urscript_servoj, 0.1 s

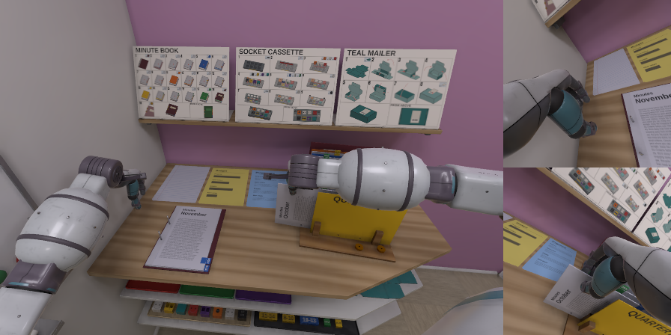R joints 64 73 -68 120 23 -81 91, 637 -456 214, 20 -15 -97, 76 -60 25, 15, tips 21 41 153, 34 77 155, 10 76 154. L joints 60 14 -37 72 25 -69 19, 897 65 157, 6 -2 -100, -98 20 -6, 52, tips 21 -22 153, 30 -94 154, 6 -95 154. Torso joints 556. Base. Head -26 34. Camera 126 -39 735, 75 -36 -56, -44 -90 0
servoj([1.1101, 1.2730, -1.1859, 2.0917, 0.4018, -1.4216, 1.5912]) # right
rq_move(222) # right
set_thumb([0.021, 0.041, 0.153]) # right
set_index([0.034, 0.077, 0.155]) # right
set_middle([0.010, 0.076, 0.154]) # right
servoj([1.0410, 0.2480, -0.6421, 1.2604, 0.4392, -1.2043, 0.3362]) # left
rq_move(144) # left
set_thumb([0.021, -0.022, 0.153]) # left
set_index([0.030, -0.094, 0.154]) # left
set_middle([0.006, -0.095, 0.154]) # left
set_torso([0.556])
set_base([0.000, 0.000, 0.0000])
set_head([-0.4525, 0.5926])

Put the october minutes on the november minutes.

servoj([1.1001, 1.3593, -1.1598, 2.0903, 0.5281, -1.3412, 1.5403]) # right
rq_move(226) # right
set_thumb([0.021, 0.042, 0.153]) # right
set_index([0.034, 0.076, 0.154]) # right
set_middle([0.009, 0.076, 0.154]) # right
servoj([1.0414, 0.2474, -0.6421, 1.2558, 0.4400, -1.2022, 0.3345]) # left
set_middle([0.006, -0.094, 0.154]) # left
